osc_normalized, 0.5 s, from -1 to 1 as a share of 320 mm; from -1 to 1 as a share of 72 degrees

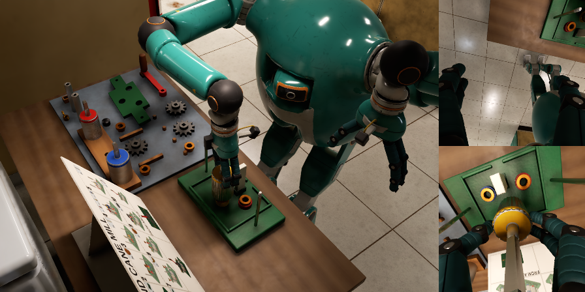R 452 67 143, 1 2 -100, 40 92 2, 47, tips 0 -32 145, 12 31 146, -12 32 146. L 324 333 305, 0 0 -100, 0 -100 0, 126, tips 0 75 145, 12 -74 147, -12 -74 147. Base. Camera 926 521 928, -49 -48 -73, -72 70 2

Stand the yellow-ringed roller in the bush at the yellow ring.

[0.001, -0.001, -0.033, 0.000, 0.000, 0.000, 0.49, 0.000, 0.000, 0.000, 0.000, 0.000, 0.000, 0.000, 0.000, 0.000, 0.000, 0.000, 0.000, 0.000, 0.000, 0.000, -1.00, 0.000, 0.000, 0.000, 0.000, 0.000, 0.000, 0.000, 0.000, 0.000, 0.000, 0.000, 0.000]
